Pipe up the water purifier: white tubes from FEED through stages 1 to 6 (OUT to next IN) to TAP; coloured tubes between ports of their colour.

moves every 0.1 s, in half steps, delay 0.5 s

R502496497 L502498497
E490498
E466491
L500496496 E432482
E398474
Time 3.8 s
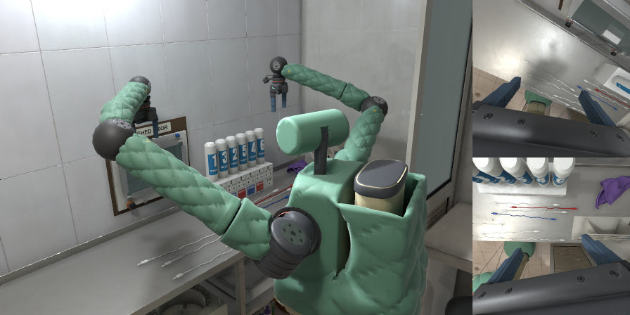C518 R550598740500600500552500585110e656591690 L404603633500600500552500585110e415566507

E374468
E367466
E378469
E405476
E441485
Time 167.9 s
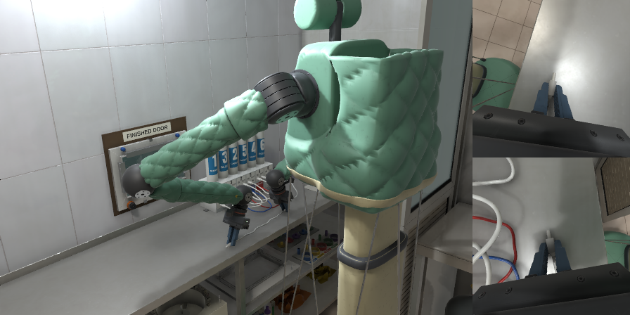C518 R553717695527591531575500434012e632611741 L485717617473591469425500566012e415616557

R497444501500494500500 L506446513502508501500
R496424507502486501500 L511424528502516501500
R492416516502476501500 L516414546502526501500
R491414525502470504500 L520412559502534504500
R492418532502466504500 L522418570502538504500
R493430538502464504500e517434522 L525432577503538502500e502462588
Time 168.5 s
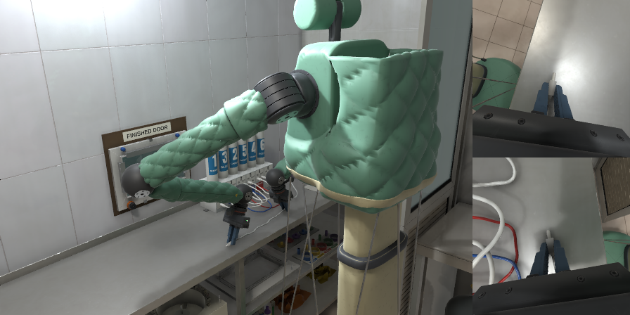C518 R553714695526591531576500435012e633609743 L485714618473591470425500566012e414614557

R492446547502464504500 L526446587503540502500
R492462551501464503500 L526460594503540502500
R493478560501464503500 L528478602503538502500
R496488563501466506500 L529490608504538500500
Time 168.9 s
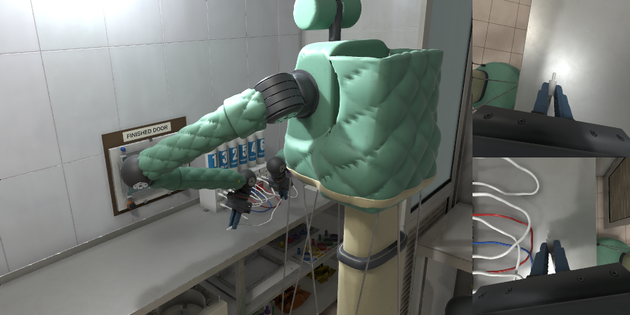C518 R551697699519591536586502449012e636598747 L488697628466591478440497580012e412608569

R496494566501466506500 L531496609506538501500
R494496567501466506500 L532496612507540500500
R493496564500466504500 L532498607506540499500
R494496562501466503500 L529496608506538499500
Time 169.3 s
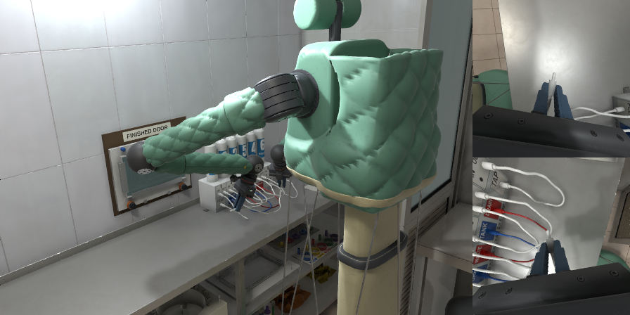C518 R549687710507591540596505473012e643586751 L493687647460591490465495594012e415602589

R493494564500464504500e533464500 L533496610506538499500
R493496560500464504500e526466500 L533496606506538499500
R495496561500464504500 L533496606506540499500
R493496560500464504500 L533496606506540499500
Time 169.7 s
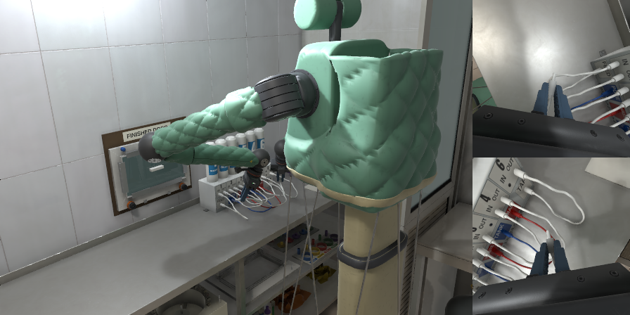C518 R548687724493591541600508497012e653578751 L500687670459591504492492599012e422598606

R494496555500466504500 L532496603506540499500
R491492549500466504500 L535496599506540499500
R490492539498466503500 L532492588506538499500
R490490534498464503500 L532490581504538498500
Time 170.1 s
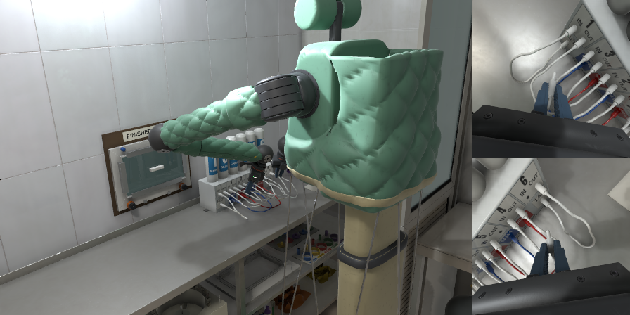C518 R547686738481591537597511523012e661571750 L507687693462591518519489598012e429593620

R489490526498464503500 L530490573505538496500
R486494522498466503500e494496501 L529494570505538496500
R483520513498476503500 L522516559504528498500
R481542504499486502500 L515540545503518499500
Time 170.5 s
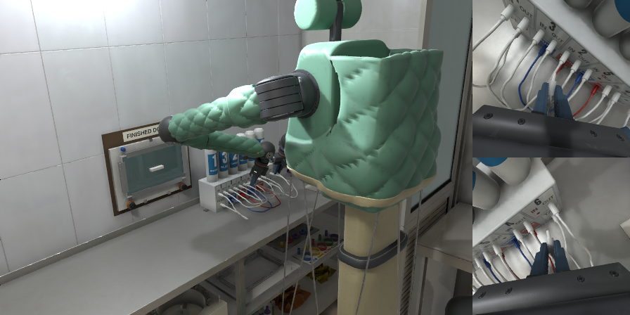C518 R546686749470590530588514546012e666566749 L513686715470590530546486588012e436589631

R483546501 L509546527
R487532499500498500500 L503534514
R494516494 L502516501
hold
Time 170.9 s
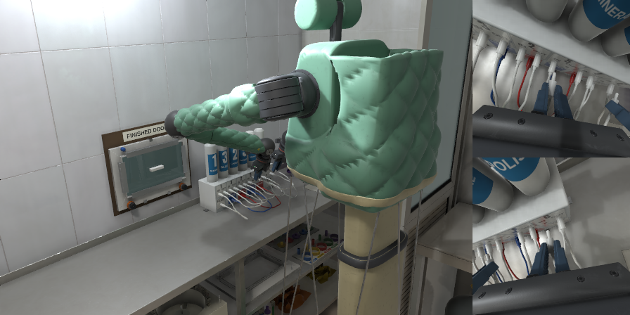C518 R543686755462590520574517566012e667564749 L520686731481590539567483572012e441586637

hold
hold
hold
hold
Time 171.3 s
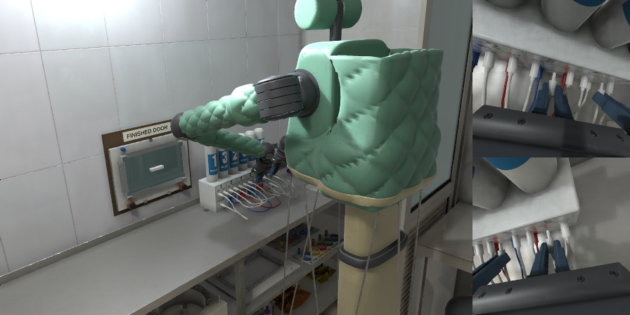C518 R540694756460590518571518569012e662568750 L521694737483590540571483568012e444591639

hold
R498498496 L498496496
hold
hold
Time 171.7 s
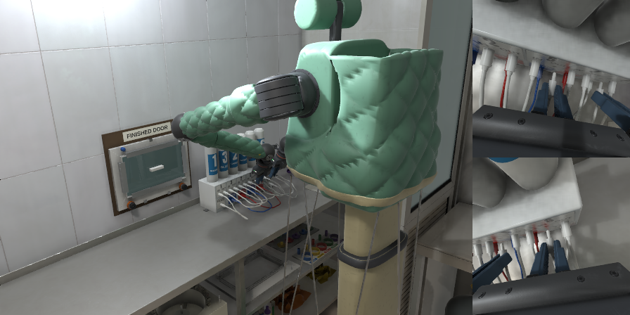C518 R540694756460590518571518569012e662568750 L521694736483590541571483568012e444591639

hold
hold
hold
R496496502 L493498503
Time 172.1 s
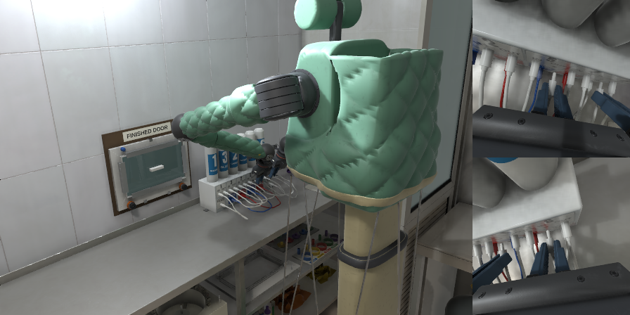C518 R539695756460590518571518569012e662568750 L521694737483590541571483569012e444591639

R489496507 L485498509498500499500
R483496513 L480498513
R481496516 L478496517500500500500
R480492521503500502500 L479494518503500502500
R477490526507500504500 L472492523507498504500
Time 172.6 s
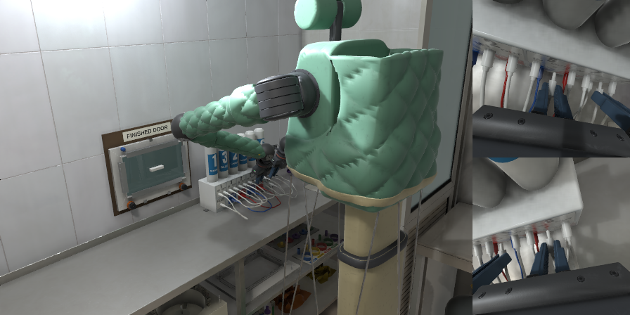C518 R539695756460590518571518569012e662568750 L521694737483590541571483569012e444591639

R475490529508502505500 L471494524507498507500
R472488534509502508500 L466492528507498507500
L466494528507498507500
L471496524
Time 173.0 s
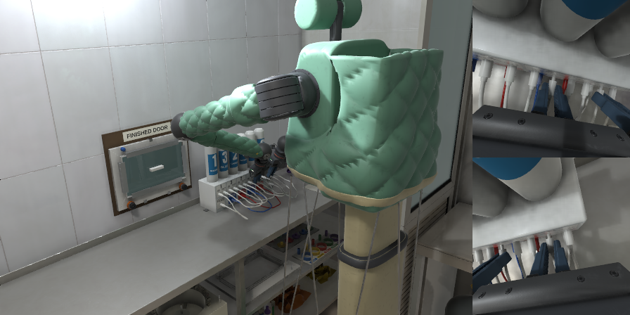C518 R537695759460590517570518569012e659568751 L518694740483590540571483569012e444590639

R485490521507502504500 L484500514505498503500
R490492513505502503500 L491502506503498502500
R495492504503502502500e500500500 L498502499502500501500
R501494498502502501500e497500501 L504504493500500500500
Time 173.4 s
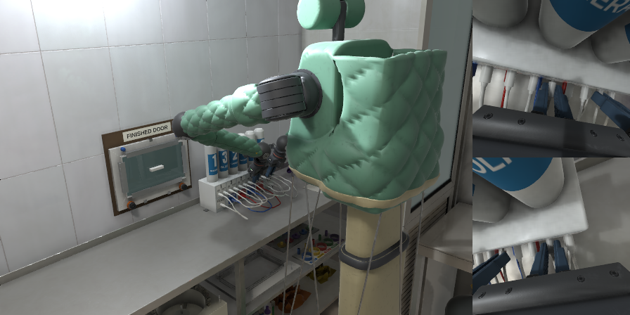C518 R536695760460590518570518569012e657568752 L516694741482590540571483568012e444589639

R499494497 L504504493
R499494497
hold
hold
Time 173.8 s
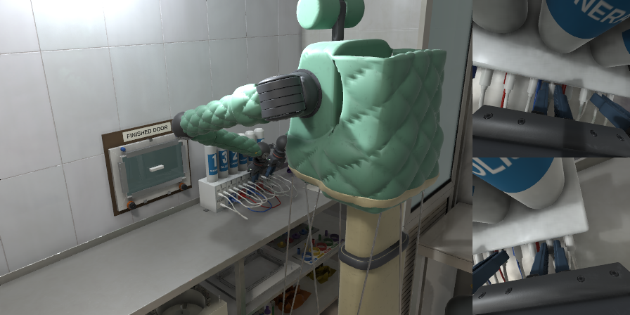C518 R535695760460590518570517569012e657568752 L516694741483590541571483569012e444589639

hold
L504502493498500499510
L504502493498500499508
hold
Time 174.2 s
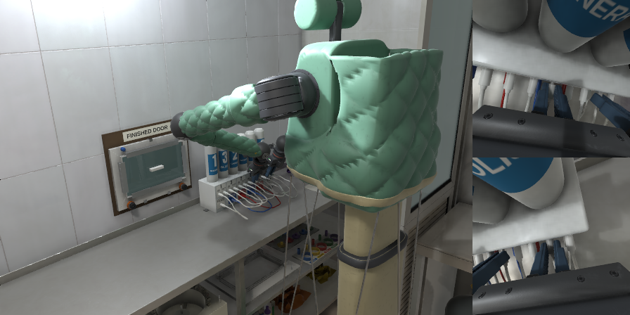C518 R535695760460590518570517569012e658567752 L516694741482590541571483569012e444589639

hold
hold
L501498494
L505500492
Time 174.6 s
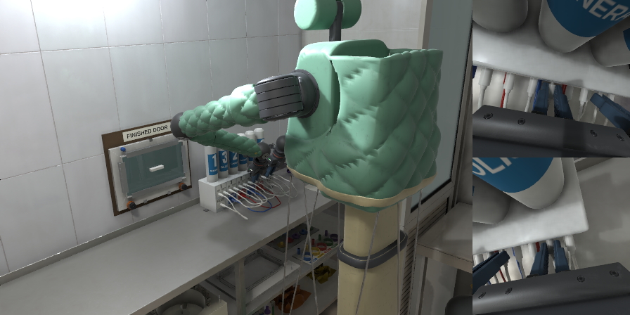C518 R535695760460590518570517569012e658568752 L516694741482590540571483569022e444590639

L505502492
L507500493501500498500
L503500495
L500498496
hold
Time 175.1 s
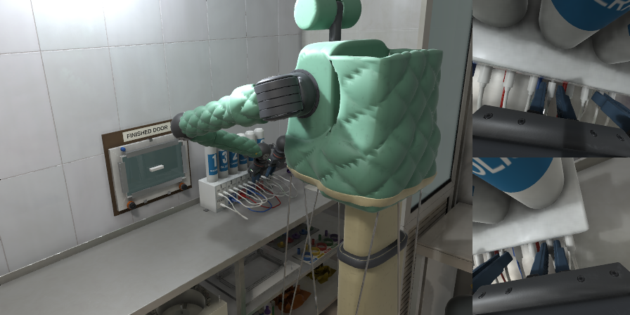C518 R535695760460590518570517569012e658568752 L517695740483590540571483569020e444590639

hold
hold
hold
L502496497
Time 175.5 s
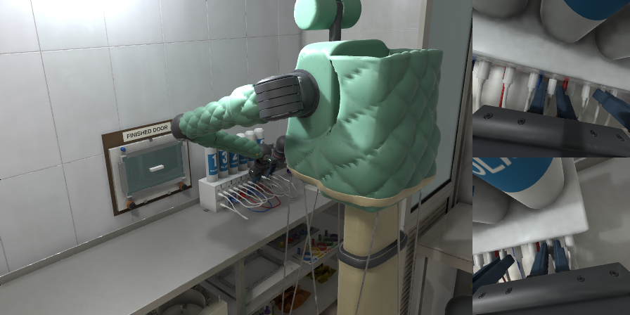C518 R535695760460590518570517569012e658568752 L518695740483590540570482569020e444591639

hold
hold
hold
L499496497500500500480
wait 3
L499496497
L494496501502500501500
L489496507502500504500
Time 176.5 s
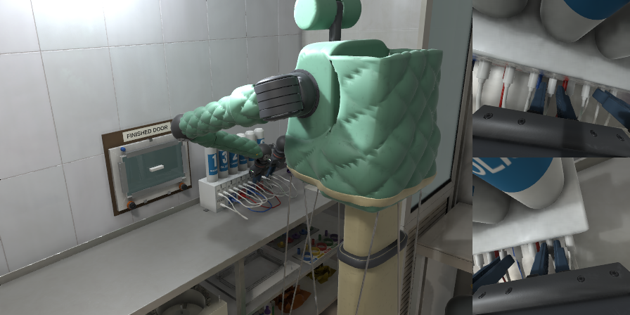C518 R535695760460590518570517569012e658568752 L518695740483590540570482569019e444591639

L480494513504500505500
L473494521506498506500
L467492527
L465492530507498507500
hold
L475494517
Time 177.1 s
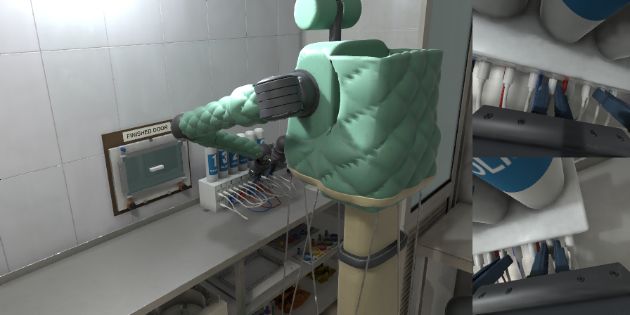C518 R535695760460590518570517569012e658568752 L518695740483590540571483569012e444590639

L483494513507498504500
L491496504503498502500
L499498497502500501500
L504498493501500498500
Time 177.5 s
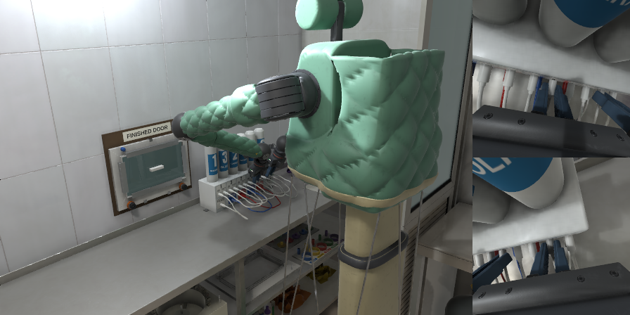C518 R535695760460590518570517569012e657568752 L517695741483590540571483569012e444590639

L505498492
hold
hold
R499494497500500500512 L505498492498500499511
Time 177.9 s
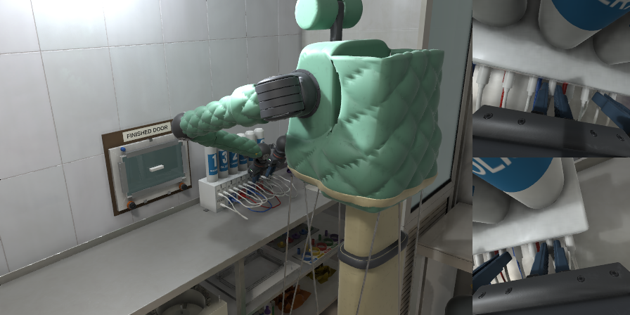C518 R535695760460590518570517569012e658568752 L517695741483590540571483569012e444590639

hold
hold
hold
R502494497 L498494496
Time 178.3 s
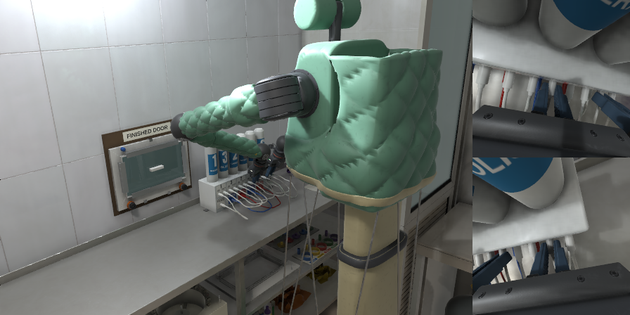C518 R535695760460590518570517569012e658568752 L517695741483590541571482568012e444590639

R505486496 L499486494
R509472494 L499470487
R519452493503500499500 L495452474499500502500
R529442495504500498500 L488442455498500503500
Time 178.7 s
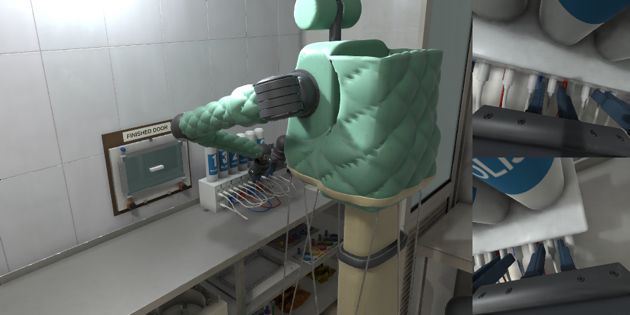C518 R535694760460590518570518569024e658567752 L517695740483590540571482568023e444590639

R539448491505500496500 L474446432497500505500
R543462484504500493500 L463460411495500504500
R543472477504500493500e522480495 L459470399494500506500
R537476471504500493500 L462476398494500506500
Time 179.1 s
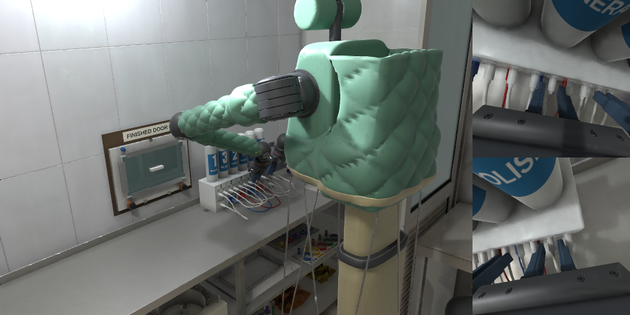C518 R537689760460590519570517569024e662565751 L517690738483590540571483569023e441587638

R537476467506500494500 L465476398494500506500
R541476464505500496500 L466474399495500504500
R541476464505500496500e536508484 L467474397494498506500e458474450
R537474467504500493500e536514484 L467476397494498506500e461470452
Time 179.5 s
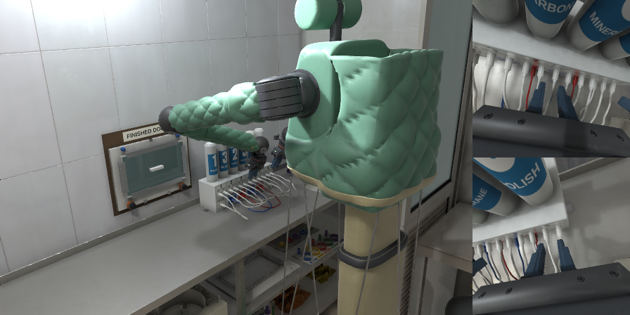C518 R546681757463591521571512569024e671560749 L511681722480590538571487569023e431580629

R539474468504500493500 L466474399494500506500e462472448
R539474472505500496500 L466476403492500505500
R539476479505500496500 L463474411494500506500
R533478488503500495500 L467476428495500504500
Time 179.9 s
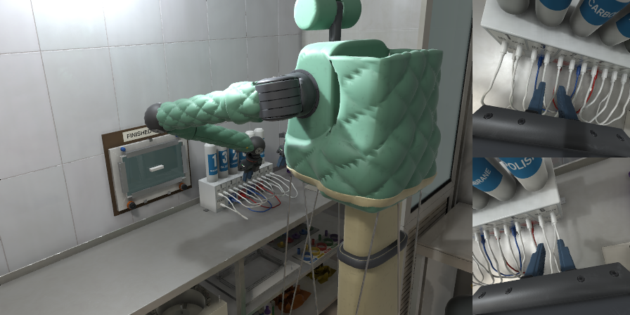C518 R554676751466591525571507570024e679559745 L504677701477591534572492569023e421575618

R525482494503500495500 L473482448
R514488497 L486490470496500502500
hold
hold
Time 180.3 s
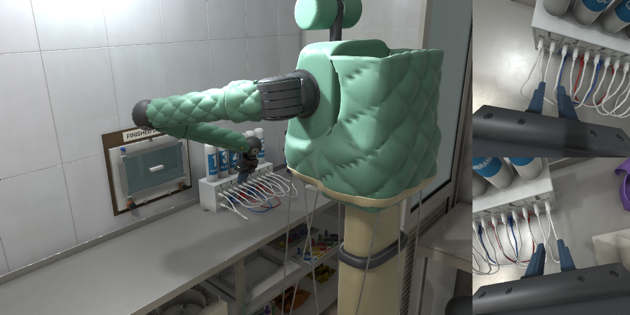C518 R562671746470591528571503570024e688559741 L497671682473591531572497569023e413569606

L499498497
hold
hold
hold
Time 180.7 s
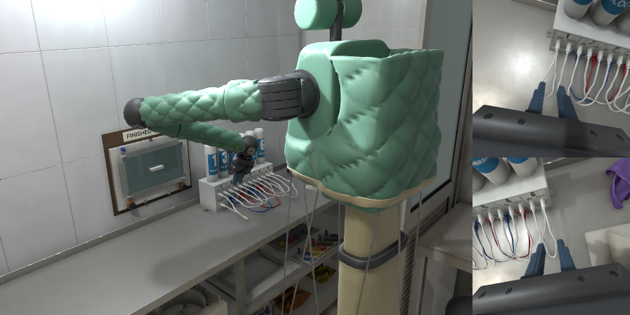C518 R566669745472591529571500570024e692558739 L493669674472592529572500569023e410567601

R501494494
L499498497
R500496496 L499498497
hold
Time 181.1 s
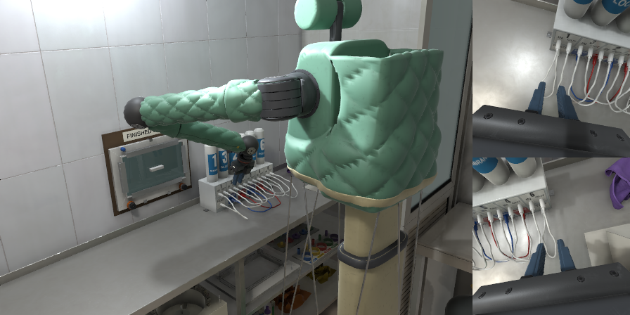C518 R565669745472591529571500570024e691558739 L493669674472592529572500569023e410566600

hold
hold
hold
hold
